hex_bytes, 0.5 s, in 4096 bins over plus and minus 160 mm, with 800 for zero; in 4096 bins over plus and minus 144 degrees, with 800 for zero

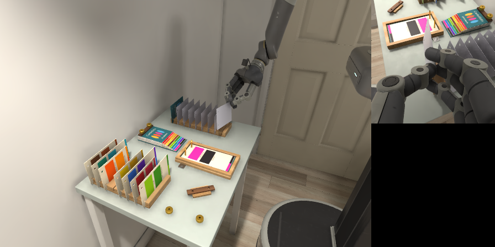R 194 455 904, -58 63 -51, -65 1 76, 0, tips 0 -6 174, 30 -4 173, 0 12 179, -30 -3 173. Base. Camera 599, 0 53 85, 100 1 0

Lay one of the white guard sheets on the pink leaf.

89D651A967F687B98CFFF8008008008008008008007F47F5800800800800800800
